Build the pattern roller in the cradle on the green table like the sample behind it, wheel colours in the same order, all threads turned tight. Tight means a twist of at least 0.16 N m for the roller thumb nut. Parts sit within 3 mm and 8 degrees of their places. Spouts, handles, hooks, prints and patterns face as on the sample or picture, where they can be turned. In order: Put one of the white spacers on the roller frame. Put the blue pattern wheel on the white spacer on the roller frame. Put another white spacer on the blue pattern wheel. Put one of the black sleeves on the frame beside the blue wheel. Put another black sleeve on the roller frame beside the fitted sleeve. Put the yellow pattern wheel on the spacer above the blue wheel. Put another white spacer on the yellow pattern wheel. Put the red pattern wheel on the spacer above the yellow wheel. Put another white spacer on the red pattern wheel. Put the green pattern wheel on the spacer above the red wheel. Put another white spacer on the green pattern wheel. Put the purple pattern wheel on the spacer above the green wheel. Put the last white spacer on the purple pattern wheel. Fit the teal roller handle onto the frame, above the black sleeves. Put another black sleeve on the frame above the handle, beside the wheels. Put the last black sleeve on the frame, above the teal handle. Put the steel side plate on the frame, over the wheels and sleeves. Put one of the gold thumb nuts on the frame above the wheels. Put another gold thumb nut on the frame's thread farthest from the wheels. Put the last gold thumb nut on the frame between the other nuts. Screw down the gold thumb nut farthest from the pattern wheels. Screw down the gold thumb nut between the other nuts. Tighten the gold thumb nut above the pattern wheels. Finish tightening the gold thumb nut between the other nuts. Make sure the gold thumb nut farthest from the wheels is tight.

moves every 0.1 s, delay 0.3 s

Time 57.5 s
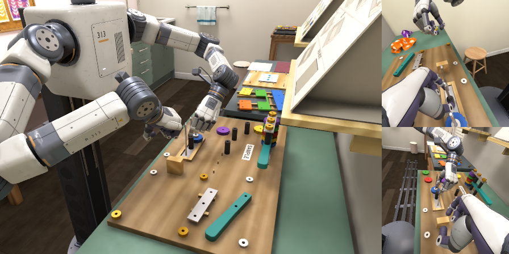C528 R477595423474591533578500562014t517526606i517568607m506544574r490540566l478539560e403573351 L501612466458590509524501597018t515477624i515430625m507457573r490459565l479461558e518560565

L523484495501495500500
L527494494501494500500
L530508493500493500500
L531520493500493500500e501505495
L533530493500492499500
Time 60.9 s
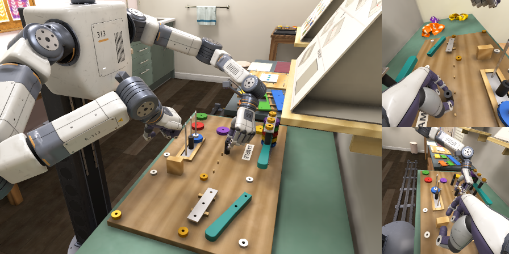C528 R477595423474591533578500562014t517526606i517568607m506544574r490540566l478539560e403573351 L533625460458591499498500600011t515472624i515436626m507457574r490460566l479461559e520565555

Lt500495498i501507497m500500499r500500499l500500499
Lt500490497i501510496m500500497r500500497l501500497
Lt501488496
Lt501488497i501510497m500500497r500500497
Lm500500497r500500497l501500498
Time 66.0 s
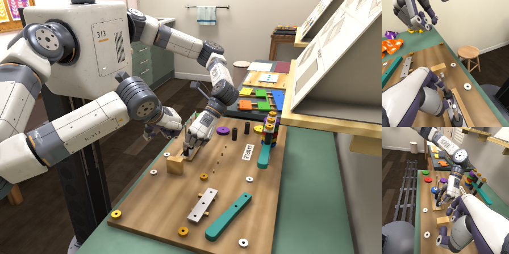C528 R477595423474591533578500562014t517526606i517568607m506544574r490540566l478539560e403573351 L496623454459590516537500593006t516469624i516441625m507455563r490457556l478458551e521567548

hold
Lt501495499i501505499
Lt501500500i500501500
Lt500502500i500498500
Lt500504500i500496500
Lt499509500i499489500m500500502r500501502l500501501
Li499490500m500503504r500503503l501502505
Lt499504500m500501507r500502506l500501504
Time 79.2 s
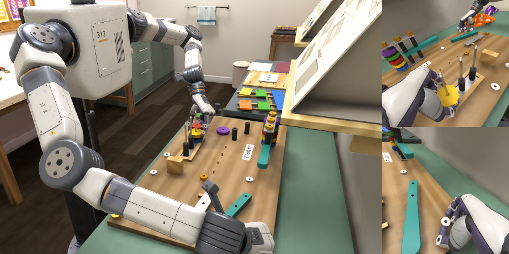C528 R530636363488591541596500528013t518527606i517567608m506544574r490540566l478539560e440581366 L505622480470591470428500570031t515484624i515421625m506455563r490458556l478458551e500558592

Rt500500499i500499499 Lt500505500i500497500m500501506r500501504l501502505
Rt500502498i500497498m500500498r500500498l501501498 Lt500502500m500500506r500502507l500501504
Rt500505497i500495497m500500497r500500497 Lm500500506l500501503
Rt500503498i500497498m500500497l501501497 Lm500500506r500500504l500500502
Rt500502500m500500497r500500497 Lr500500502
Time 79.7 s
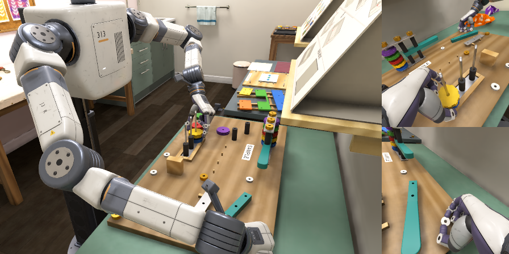C528 R530635363488591541596500528008t518529607i518561609m506544574r490540566l478539560e440581366 L505622480470591470428500570040t515491625i515415626m506456565r490458558l478459552e500558592

Ri501496499m500500497r500500497l500500498 Lr500500502l500500502
Rm500500497l500500498
Rm500500497r500501498l500500498 Ll500500502
Lr500500501
hold
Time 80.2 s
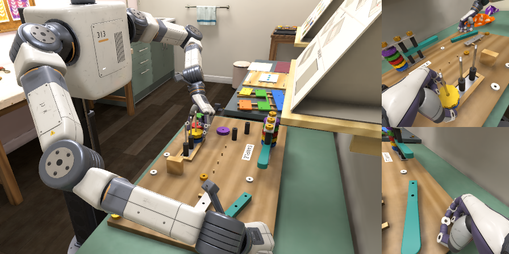C528 R530636363488591541596500528007t518531606i518562608m506544570r490540562l479540556e440581366 L505622480470591470428500570041t515491625i515415625m506456574r490460565l478460557e500558592

R500499500 L500495500
R500496500 L501487501
R500489500 L505478505499499500500l501501501
R499482502e494494492 L511472512500498500500
R498477507500498500500 L518468519500497500500
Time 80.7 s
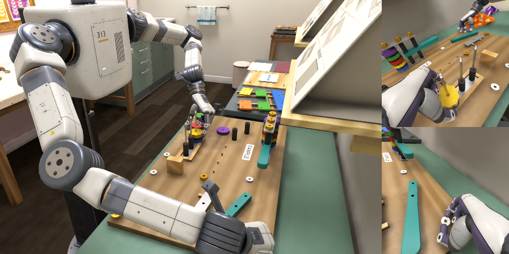C528 R530635363488591541596500528007t518531607i518561608m506544567r491541560l479540554e440581366 L505621480470591470428500570041t515491625i515415625m506456574r490460566l478460559e500557592

R497475515500494500500 L524465525500497500500
R495477527500490500500 L528464529500496500500
R493482540500486500500 L530463530500496500500
R490486549500483500500i500496498r499501499l500501499 L529464529500496500500
R489486554501481500500t500503498i500495497m500501499r499501498 L528466528500497500500
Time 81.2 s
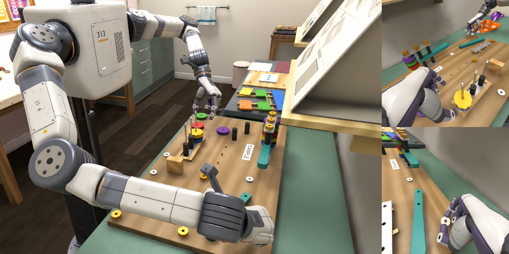C528 R529625367486591540595500533007t518531607i518561608m506544567r491541560l479540554e437578363 L513606488472591468425500566041t515491625i515415625m506456574r490460566l479461560e495547599

R489486555501481500500i501494497m500501498l500501498 L525475526500497500500
R489486556501481500500t500504498m500500497r500501498 L524486524500497500500
R489486556500480500500t500505498i501493497m500500497r500501498l500501498e511501507 L520496521500497501500
R489487556500480501500i501493496r500501498e514500508 L516503516
R490486556500480500500m500501499 L510506511500498500500
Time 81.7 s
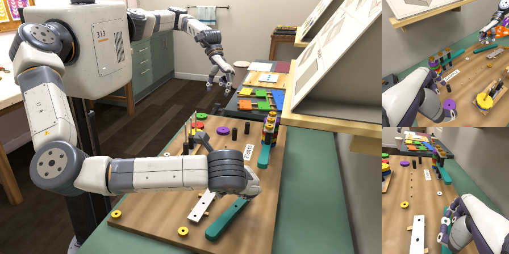C528 R524619389476591535582500557007t518531607i518561608m506545566r490542559l478541553e437580364 L526591501474591467422500562041t515491625i515415625m506456574r490460566l479461560e484537607

R489487556501481500500t500503498i501495497 L505505505
R489485556501481500500t501501499i501496498m500500501
R488486556500481501500t500501499m500499502r500499502l501499501
R489486556500480501500m500499503l501499502
R489486556500480500500r500499502
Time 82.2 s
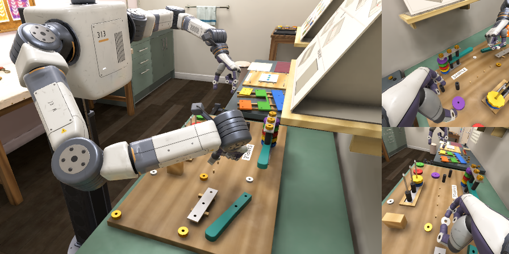C528 R517611420465591524555500583007t518531607i518562608m506545563r490543556l478542551e444582369 L533591509475591466419500559041t515491625i515415625m506456574r490460566l479461560e481536609

R488486556501481500500
R488486556500481500500
R488485557500480500500e531489529
R488486556500480500500e532482528
R489488554501482500500t500502499m500500501r500500501e529485531
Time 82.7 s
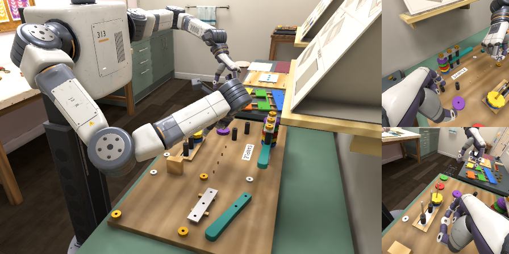C528 R511604448459591510524500597007t518531607i518562608m506544566r490542559l479541553e457582381 L533591508475591466419500559041t515491625i515415625m506456574r490460566l479461560e481536609

R490492549501484500500t500501499l500499501
R492497539501487500500
R494503527500491500500
R496506516500494500500
hold
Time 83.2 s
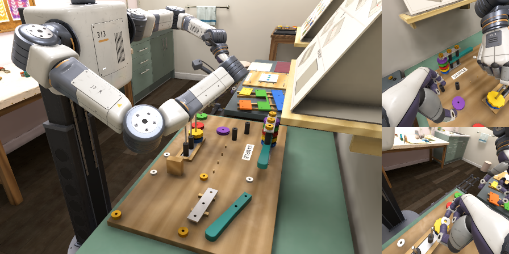C528 R505598474458591497492500600007t518531607i518562608m506544567r490542559l478540554e471576397 L533591509475591466419500559041t515491625i515415625m506456574r490460566l479461560e481536609

hold
hold
hold
R502502500
R502505499
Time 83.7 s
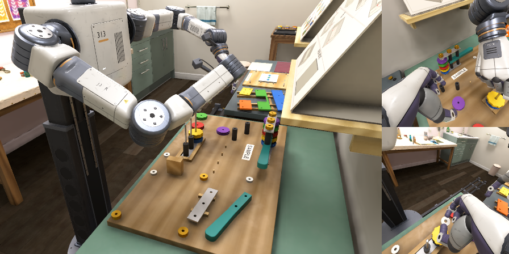C528 R503600479458591494485500599007t518531607i518561608m506544567r490542560l478540554e474576404 L533591508475591466419500559041t515491625i515415625m506456574r490460566l479461560e481536609

R502506499
R501506500
R500506500
R500506500
R500504500
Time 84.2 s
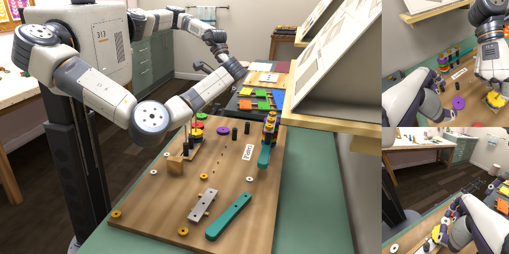C528 R504601479458591494485500599007t518531607i518561608m506544567r490542560l478540554e474576404 L533591508475591466419500559041t515491625i515415625m506456574r490460566l479461560e481536609

R500502500
hold
hold
R500510500
R500521500
R500530500
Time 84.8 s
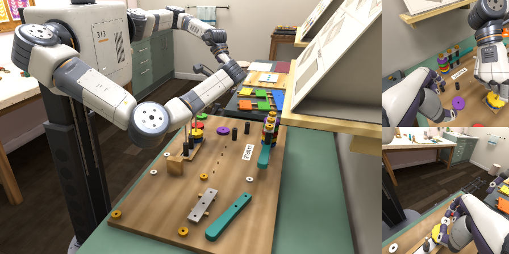C528 R504603479458591494485500599007t518531607i518561608m506544567r490542560l478540554e473577404 L533591508475591466419500559041t515491625i515415625m506456574r490460566l479461560e481536609

R500534500
R500534500
R500529500
R500520500500500500500
R500512500
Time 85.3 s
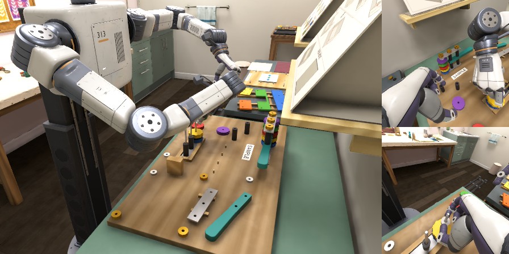C528 R504614479458591494485500599007t518530607i518561608m506544567r490542560l478540554e471581405 L533591508475591466419500559041t515491625i515415625m506456574r490460566l479461560e481536609

R500505500
hold
hold
Ri500497499 Lt500501500i500499500
Rt500501500i500499500
